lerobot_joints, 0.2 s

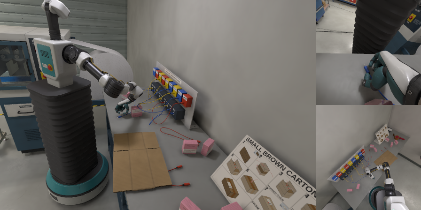R joints -24 68 110 98 -93 -89, 167 -400 31, -30 -11 -95, -35 94 0, 13, tips 17 27 107, 17 67 108, 7 43 74, -10 40 66, -21 39 60. Torso joints 435. Base. Camera -752 -1154 764, 79 39 -47, 48 -87 9
{"j1.pos": -23.9, "j2.pos": 68.1, "j3.pos": 110.1, "j4.pos": 98.2, "j5.pos": -93.2, "j6.pos": -89.0, "grip.pos": 13, "thumb_x.pos": 17.4, "thumb_y.pos": 27.2, "thumb_z.pos": 106.7, "index_x.pos": 17.4, "index_y.pos": 66.9, "index_z.pos": 107.6, "middle_x.pos": 6.7, "middle_y.pos": 43.1, "middle_z.pos": 74.0, "ring_x.pos": -9.8, "ring_y.pos": 40.5, "ring_z.pos": 65.8, "little_x.pos": -21.1, "little_y.pos": 39.1, "little_z.pos": 59.6, "t1.pos": 435.0, "forward.pos": 0.0, "left.pos": 0.0, "turn_left.pos": 0.0}

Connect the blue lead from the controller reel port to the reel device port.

{"j1.pos": -22.6, "j2.pos": 64.6, "j3.pos": 110.0, "j4.pos": 94.8, "j5.pos": -96.0, "j6.pos": -90.3, "grip.pos": 18, "thumb_x.pos": 16.3, "thumb_y.pos": 22.2, "thumb_z.pos": 106.7, "index_x.pos": 16.4, "index_y.pos": 70.9, "index_z.pos": 107.6, "middle_x.pos": 6.7, "middle_y.pos": 43.9, "middle_z.pos": 73.9, "ring_x.pos": -9.9, "ring_y.pos": 40.6, "ring_z.pos": 65.1, "little_x.pos": -20.7, "little_y.pos": 39.1, "little_z.pos": 59.7, "t1.pos": 435.0, "forward.pos": -0.2, "left.pos": 0.1, "turn_left.pos": 0.0}
